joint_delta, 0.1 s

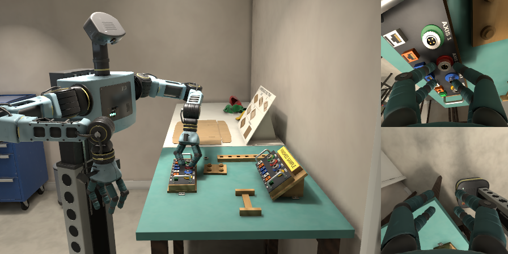R joints 102 93 -107 122 87 -86 -145, 364 -390 111, 0 0 -100, -99 11 0, 38, tips 18 -27 131, 19 27 131, -19 26 131, -19 -26 131. L joints 70 56 -86 126 -102 68 73, 373 101 60, 3 -32 -95, 100 7 1, 31, tips 19 23 131, 19 -24 131, -19 -23 131, -19 23 131. Torso joints 720. Base. Camera 951 -1045 561, -42 87 -26, 90 43 -3

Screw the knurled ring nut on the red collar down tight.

R500499500499499501500501i500501500m500500500r500500500 L479499500560337524953499i500500500m500500500r500500500 B500500500
